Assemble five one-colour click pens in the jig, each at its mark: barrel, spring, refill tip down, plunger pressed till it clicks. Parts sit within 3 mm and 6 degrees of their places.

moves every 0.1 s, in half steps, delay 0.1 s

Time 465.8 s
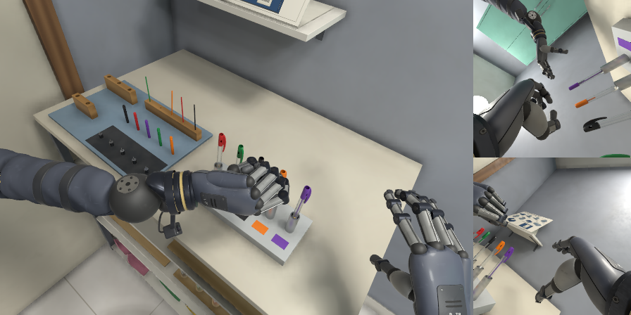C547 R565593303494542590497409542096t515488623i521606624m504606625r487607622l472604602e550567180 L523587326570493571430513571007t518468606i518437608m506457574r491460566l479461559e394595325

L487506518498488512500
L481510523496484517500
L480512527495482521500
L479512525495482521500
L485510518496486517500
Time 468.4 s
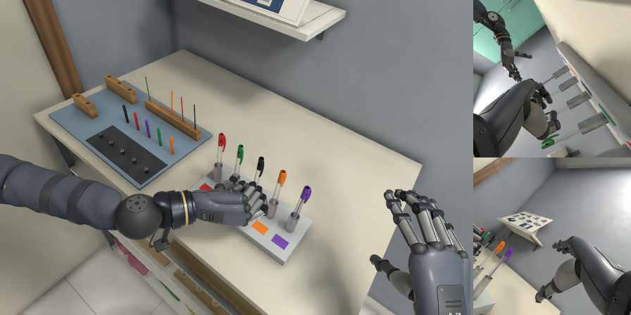C547 R565593303494542590497409542096t515488623i521606624m504606625r487607622l472604602e550567180 L518612336556510582417500556007t518469606i518437608m506457574r491460566l479461559e393595325

L514500528498498500500
L511498521
L505500509500500500500
hold
hold
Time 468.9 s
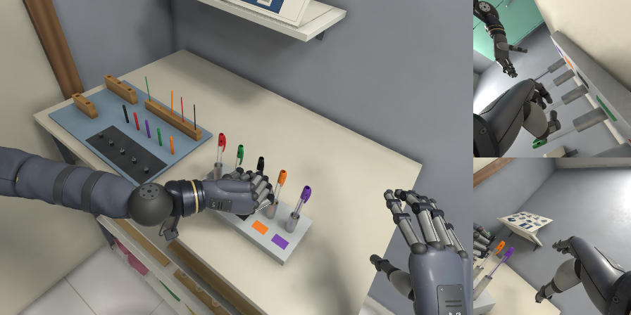C547 R565593303494542590497409542096t515488623i521606624m504606625r487607622l472604602e550567180 L521612342555511583417500555007t518469606i518437608m506457574r491460566l479461559e396594327

Lt500496500i500504500
Lt500495500i501505500
Li501505500
Li501505500
Lt500499500i500505500
Lt500502500i500501500
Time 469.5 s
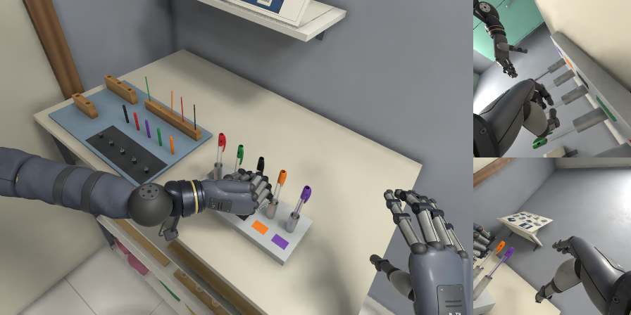C547 R565593303494542590497409542096t515488623i521606624m504606625r487607622l472604602e550567180 L521612341555510583417500555000t518465606i519442608m506457574r491460566l479461559e396595327

Lt500500499i500501499m500500499
Lt500498498i500503498m501500497r500500497l501500497
hold
Lt501497499i501504498m500500497r500500497
Lm500500497r499500497l500500498
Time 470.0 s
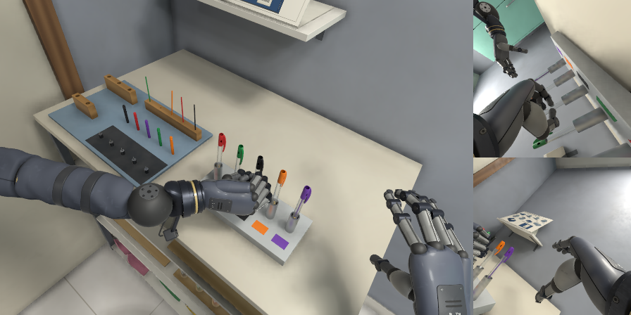C547 R565593303494542590497409542096t515488623i521606624m504606625r487607622l472604602e550567180 L521612341555510583417500555000t517465605i519445607m507457572r491460563l479461557e396595327

Lt500497499m500500497l500500498
Lt500497499i500503499m500500497r500500497l500499498
L500498502m500500497l501499498
L500486502m500500497r500499498l500499498
L498470500i501503499m500499498
